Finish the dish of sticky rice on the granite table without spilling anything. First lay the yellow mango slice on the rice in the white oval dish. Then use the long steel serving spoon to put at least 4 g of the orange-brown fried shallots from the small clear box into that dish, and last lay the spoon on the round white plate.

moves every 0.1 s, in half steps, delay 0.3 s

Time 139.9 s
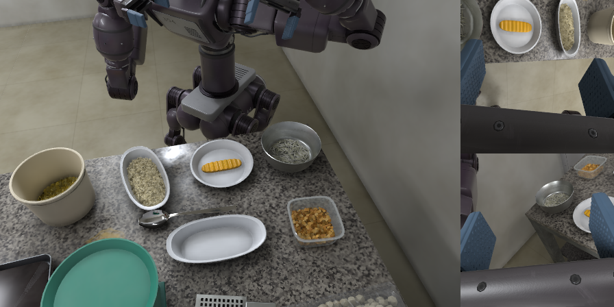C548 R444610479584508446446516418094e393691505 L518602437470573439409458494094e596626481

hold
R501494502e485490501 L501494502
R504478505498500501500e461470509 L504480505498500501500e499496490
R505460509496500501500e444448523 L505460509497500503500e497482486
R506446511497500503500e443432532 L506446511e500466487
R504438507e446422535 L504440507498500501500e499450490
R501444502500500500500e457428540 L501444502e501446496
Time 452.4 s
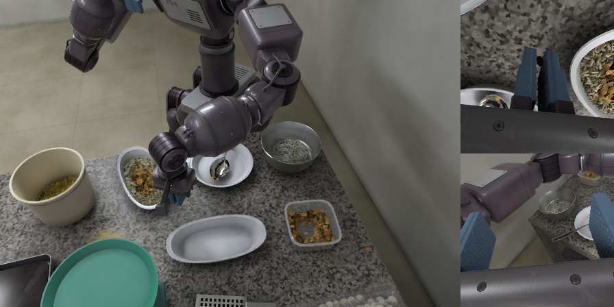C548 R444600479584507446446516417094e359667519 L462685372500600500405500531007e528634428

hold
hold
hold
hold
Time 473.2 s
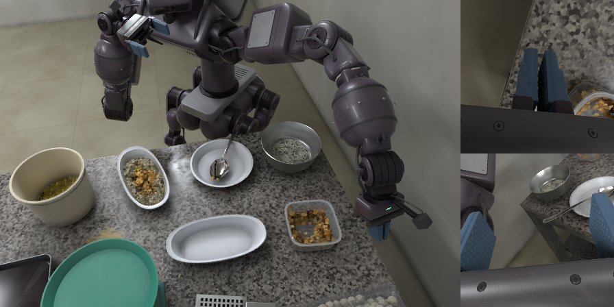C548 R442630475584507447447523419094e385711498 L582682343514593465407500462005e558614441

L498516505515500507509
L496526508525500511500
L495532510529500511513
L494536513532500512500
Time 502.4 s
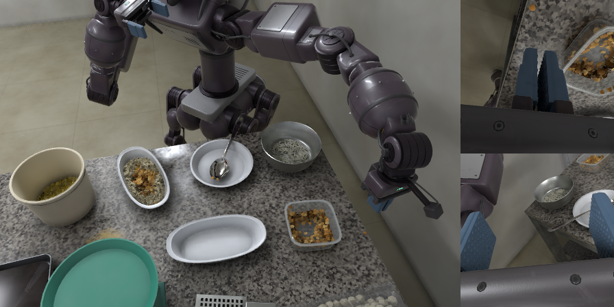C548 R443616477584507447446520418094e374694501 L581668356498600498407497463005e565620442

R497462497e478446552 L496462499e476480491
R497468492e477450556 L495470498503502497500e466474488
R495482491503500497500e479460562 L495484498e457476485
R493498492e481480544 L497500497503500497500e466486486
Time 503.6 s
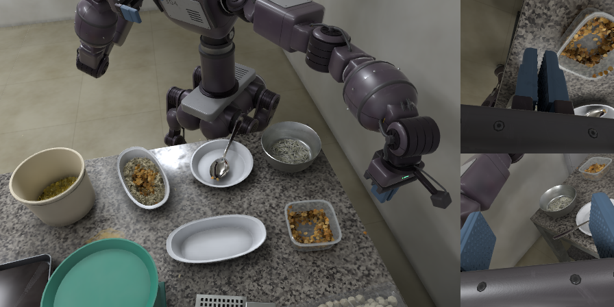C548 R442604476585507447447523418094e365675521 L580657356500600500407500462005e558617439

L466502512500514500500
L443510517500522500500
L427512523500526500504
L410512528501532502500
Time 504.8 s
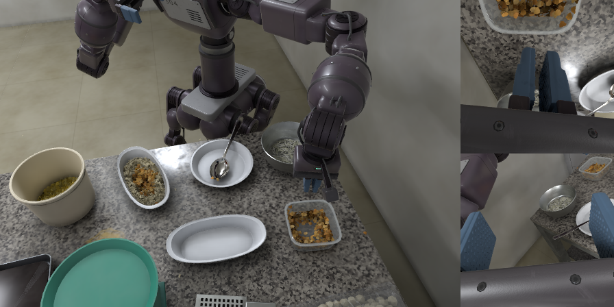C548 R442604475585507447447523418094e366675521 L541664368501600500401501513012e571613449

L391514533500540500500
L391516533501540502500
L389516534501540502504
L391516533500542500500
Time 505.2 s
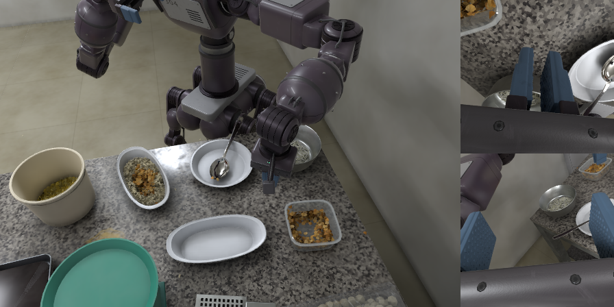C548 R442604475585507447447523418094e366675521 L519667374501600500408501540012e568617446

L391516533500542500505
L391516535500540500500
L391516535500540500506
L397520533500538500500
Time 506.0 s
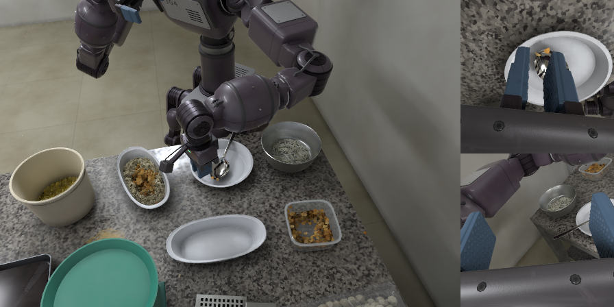C548 R442604475585507447447523418094e366675521 L475675388501600500444500583018e549632435

L465562510500516500500
L475554506500512500500
L481544506500510500500
L489526504
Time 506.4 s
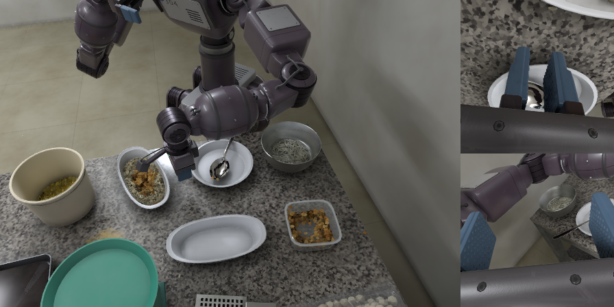C548 R442604475585507447447523418094e366675521 L462685392500600499460501592018e539639432

hold
hold
hold
hold
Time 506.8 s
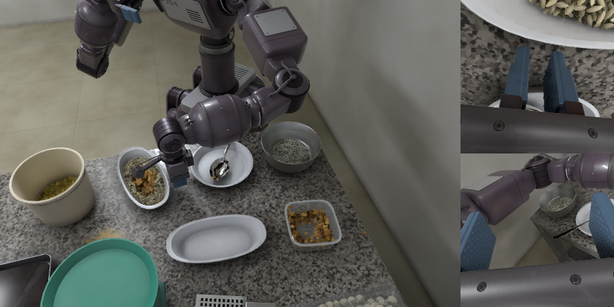C548 R442604475585507447447523418094e365675521 L459693393500600500465500594018e536644432

hold
hold
hold
hold
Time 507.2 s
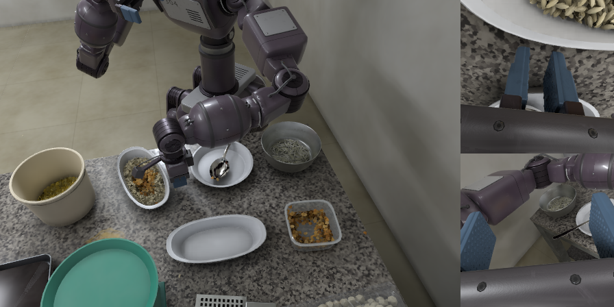C548 R442604475585507447447523418094e365675521 L459693393500600500465501594018e536644432

hold
hold
hold
L500510500
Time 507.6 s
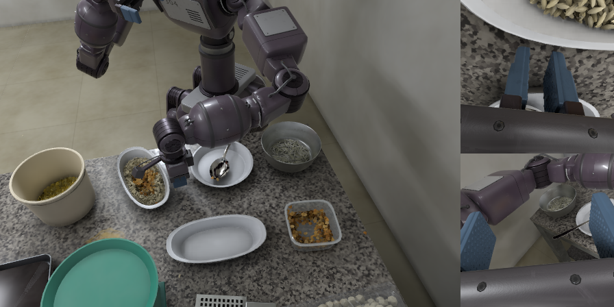C548 R442604475585507447447523418094e366675521 L459692393500600500465501594018e536644432

L497520499
L497526499500502500500
L497524497
L497522499
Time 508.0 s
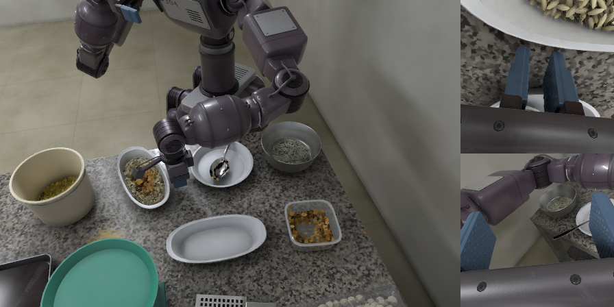C548 R442604475585507447447523418094e366675521 L459694393500600500465501594018e536644432

L498520501503500501500
L498516501
L500510500500500500500
hold
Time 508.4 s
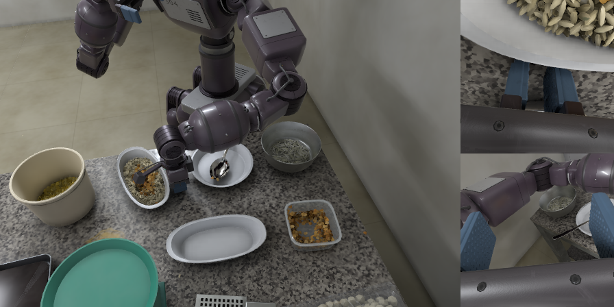C548 R442604475585507447447523418094e366675521 L459698392500600500466500594018e534647433

L500502500
hold
L500502500500500500490
hold
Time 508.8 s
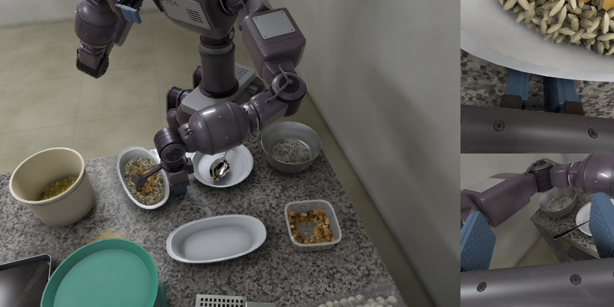C548 R442604475585507447447523418094e366675521 L458700392500600500466500594018e534648433

hold
hold
hold
hold
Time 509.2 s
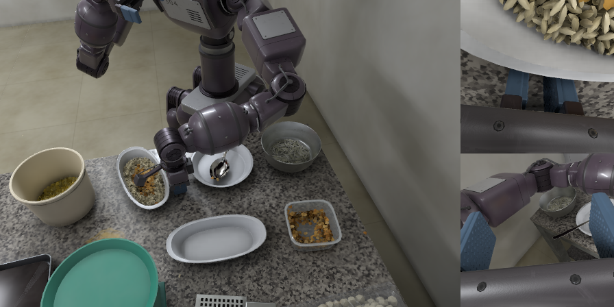C548 R442604475585507447447523418094e366675521 L458700392500600500466500594010e534648433

hold
hold
hold
hold
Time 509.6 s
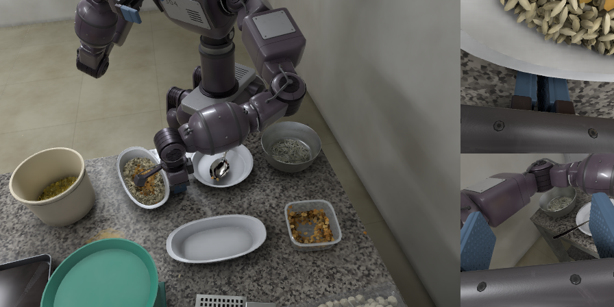C548 R442604475585507447447523418094e366675521 L458700392500600500466500594007e534648433

L500498500
L500492500
L500480500
L500468500
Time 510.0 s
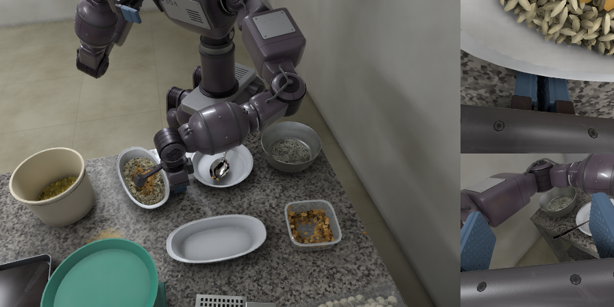C548 R442604475585507447447523418094e365675521 L458700392500600500466500594007e534648433

L500458500
L500448500
L499446498
L499452498
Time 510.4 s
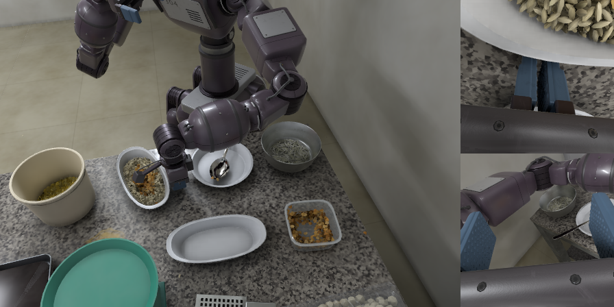C548 R442604475585507447447523418094e366675521 L459696392500600500466500594006e535646432

L500470500
hold
hold
hold
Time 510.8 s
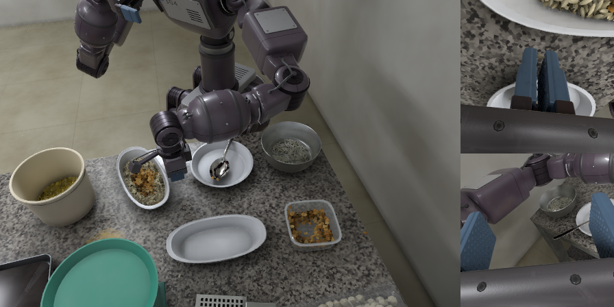C548 R442604475585507447447523418094e366675521 L458686392500600500466500594006e535641431

hold
hold
hold
hold
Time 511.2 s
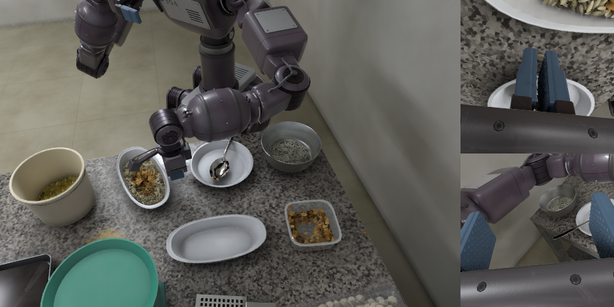C548 R442604475585507447447523418094e366675521 L459685392500600500466500594006e535641431

hold
hold
hold
hold
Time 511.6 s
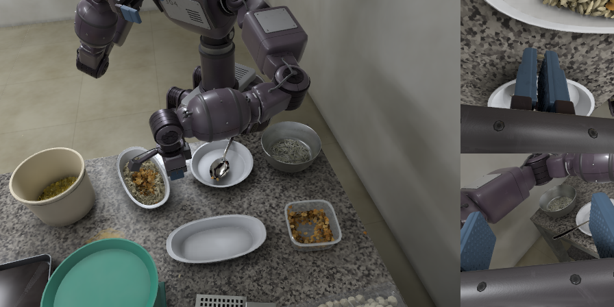C548 R442604475585507447447523418094e366675521 L458685392500600500466500594006e535641431

hold
hold
hold
hold
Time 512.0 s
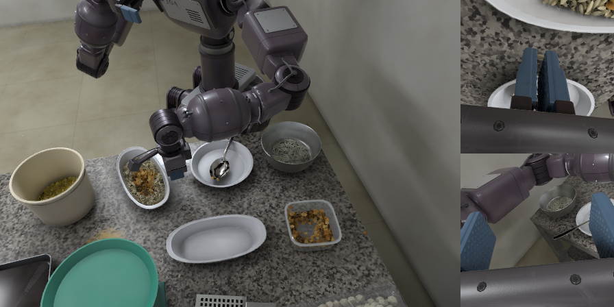C548 R442604475585507447447523418094e366675521 L458685392500600500466500594006e535641431

hold
hold
hold
hold
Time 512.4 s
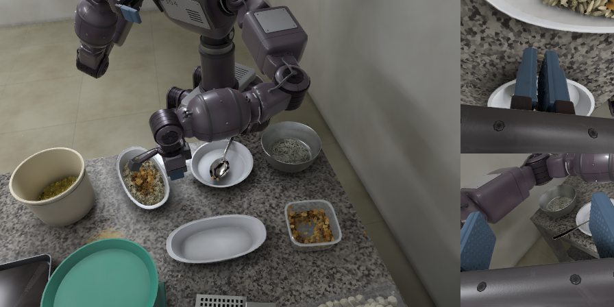C548 R442604475585507447447523418094e366675521 L458685392500600500466500594006e535641431

hold
hold
hold
hold
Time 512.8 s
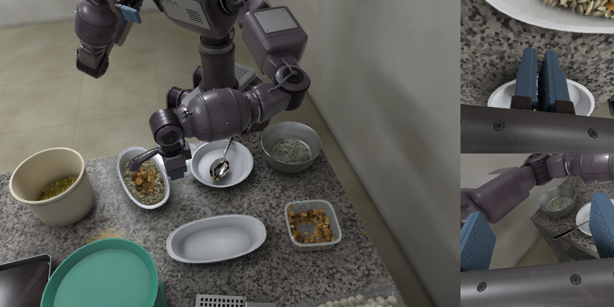C548 R442604475585507447447523418094e366675521 L458685392500600500466500594006e535641431

hold
hold
hold
hold
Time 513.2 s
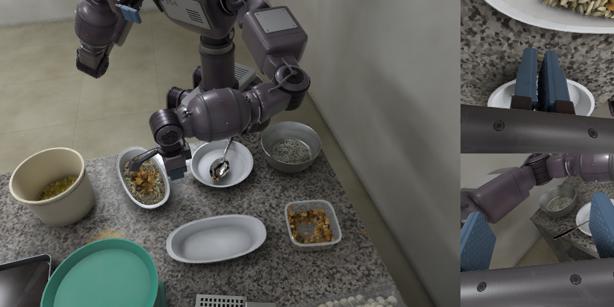C548 R442604475585507447447523418094e366675521 L458685392500600500466500594006e535641431

hold
hold
hold
hold
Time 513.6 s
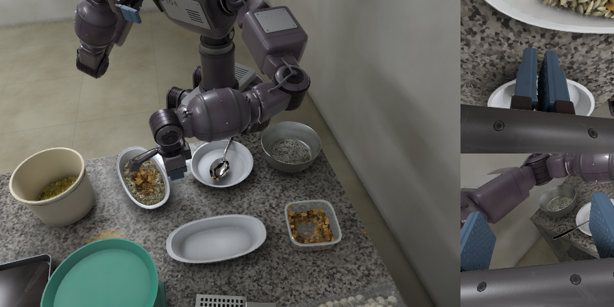C548 R442604475585507447447523418094e366675521 L458685392500600500466500594006e535641431

hold
hold
hold
hold
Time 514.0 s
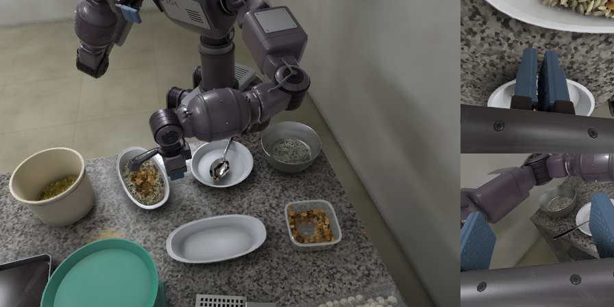C548 R442604475585507447447523418094e366675521 L458685392500600500466500594006e535641431

hold
hold
hold
hold
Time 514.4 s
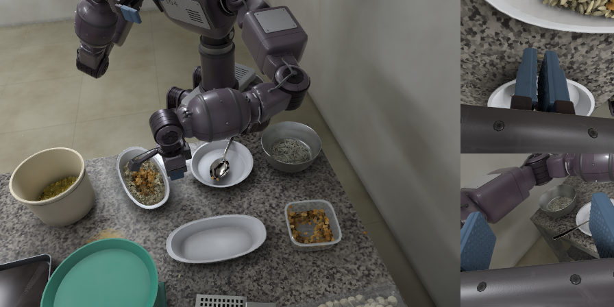C548 R442604475585507447447523418094e366675521 L458685392500600500466500594006e535641431

hold
hold
hold
hold
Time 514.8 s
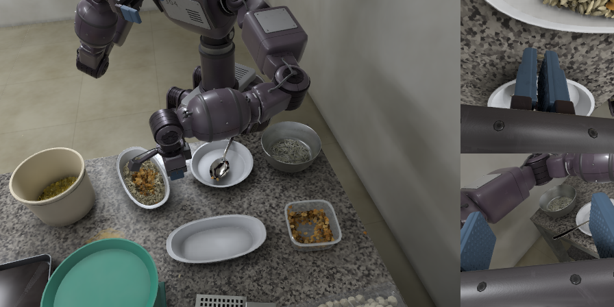C548 R442604475585507447447523418094e366675521 L458685392500600500466500594006e535641431

L482498498498494505500
L464496493495490510500
L447494488494486515500
L442496486493482515500
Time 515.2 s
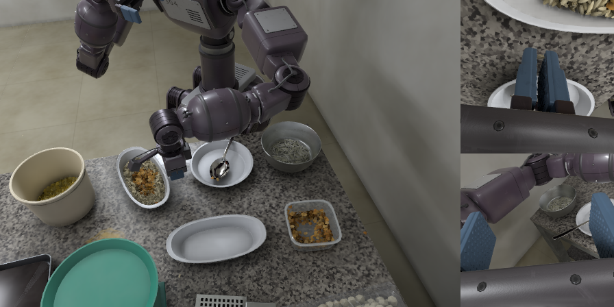C548 R442604475585507447447523418094e366675521 L458685392500600500466500594006e535641431

L440498486493480515500
L443504488493484515500
L459516491495490510500
L479528494
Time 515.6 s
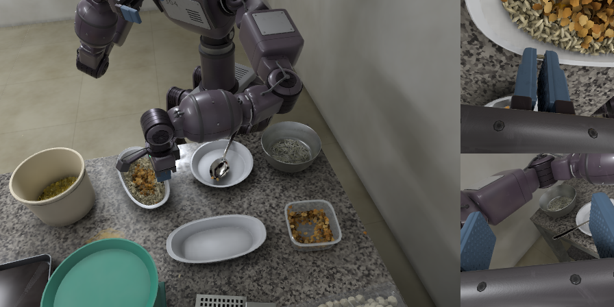C548 R442604475585507447447523418094e366675521 L448684390490599495455500590007e530643430

L489532498
L493528498
L496516499
R500500500 L500506500501500502513
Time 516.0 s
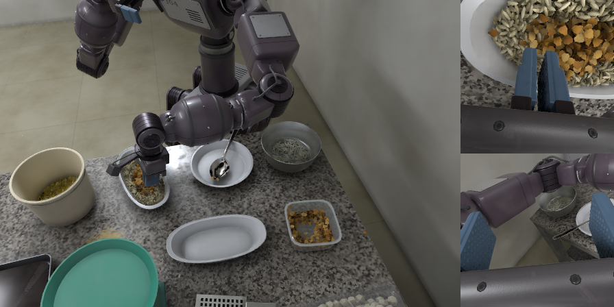C548 R442604475585507447447523418094e366675521 L441688388485599491450500587007e525646430

hold
L500500500500500500500
hold
hold
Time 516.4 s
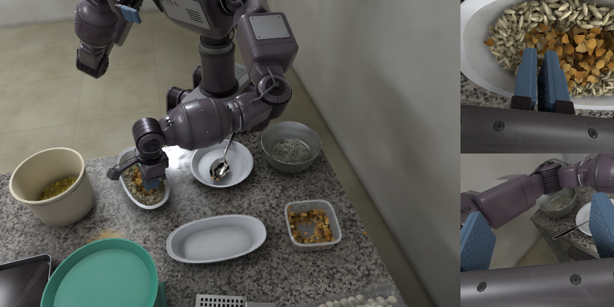C548 R442604475585507447447523418094e365675521 L440691388484598491450500587007e524648430

hold
hold
hold
hold
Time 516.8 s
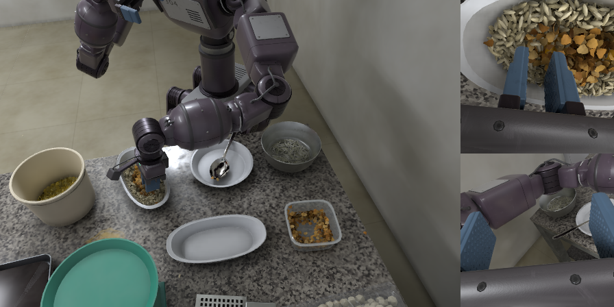C548 R442604475585507447447523418094e365675521 L440691388485598491450500587020e524648430

hold
L500482500
L502462499500498500503
L508436499498496501500
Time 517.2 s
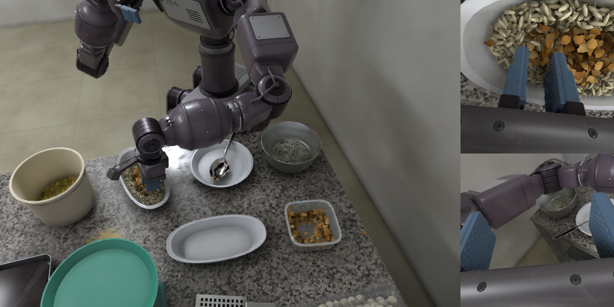C548 R442604475585507447447523418094e365675521 L440691388485598491450500587020e524648430

L519428500498494501512
L545426495497486503500
L570434493496476506518
L594442489492468507500
